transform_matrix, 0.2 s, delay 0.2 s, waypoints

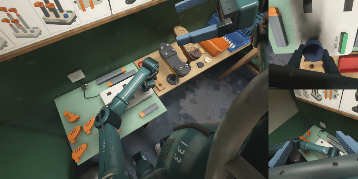R 359 -76 594, 47 72 -51, 83 -56 -4, 110. L 443 -78 112, 1 0 -100, 98 -20 1, 45. Base. Camera 169 149 797, 37 -21 -90, -45 -89 2
right matrix: 0.315 0.826 0.467 0.359 0.407 -0.562 0.720 -0.076 0.857 -0.037 -0.513 0.594; gripper: 0.110
left matrix: 0.198 0.980 0.011 0.443 0.980 -0.198 0.002 -0.078 0.004 0.010 -1.000 0.112; gripper: 0.045
base: 0.000 0.000 0.000

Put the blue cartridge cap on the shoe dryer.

right matrix: 0.315 0.826 0.467 0.359 0.407 -0.562 0.720 -0.076 0.857 -0.037 -0.513 0.593
left matrix: 0.195 0.981 0.010 0.443 0.981 -0.195 0.001 -0.078 0.003 0.009 -1.000 0.103; gripper: 0.032
